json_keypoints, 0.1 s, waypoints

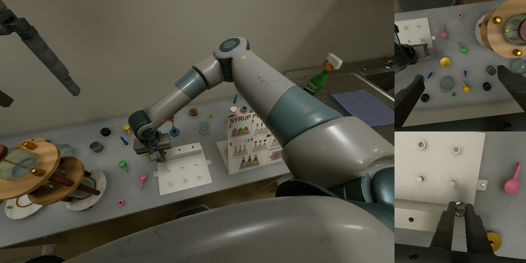R 423 77 887, 0 0 -100, 5 100 0, 17. L 455 260 1280, 0 0 -100, 0 100 0, 128. Base. Head -15 55. Camera 125 -16 1489, 55 -15 -82, -26 -97 0
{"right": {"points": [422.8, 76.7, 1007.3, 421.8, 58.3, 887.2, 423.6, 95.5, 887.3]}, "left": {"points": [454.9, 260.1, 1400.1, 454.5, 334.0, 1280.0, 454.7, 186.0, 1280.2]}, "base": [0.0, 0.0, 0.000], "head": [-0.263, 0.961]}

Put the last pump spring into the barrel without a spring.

{"right": {"points": [439.0, 20.9, 1087.3, 438.0, 4.6, 967.3, 439.4, 37.0, 967.2]}, "left": {"points": [455.3, 260.3, 1399.7, 455.1, 334.3, 1279.7, 455.3, 186.3, 1279.7]}, "base": [-0.7, 0.0, 0.000], "head": [-0.278, 0.957]}
